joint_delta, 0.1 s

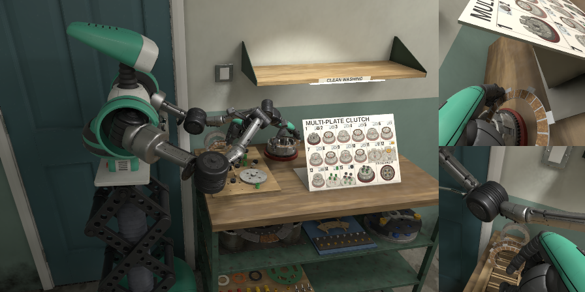R joints 72 39 -68 99 120 -71 -27, 383 4 215, -41 20 -89, 8 98 18, 4, tips 15 33 124, 15 61 126, 6 43 74, -10 40 66, -21 40 59. L joints 55 0 -28 64 -7 -83 38, 670 110 126, 2 11 -99, -96 -28 -5, 96, tips 15 21 118, 21 -116 118, 4 -111 122, -13 -117 116, -28 -107 101. Torso joints 314. Base. Camera 143 -1204 801, 15 88 -44, 99 -17 0

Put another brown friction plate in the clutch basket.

R500500500500500500500501t500499500i500500500m500500500r500500500l499500499 L507552496502549518483500t499497501i500504502m500501500r501505502l500500500 B500500500
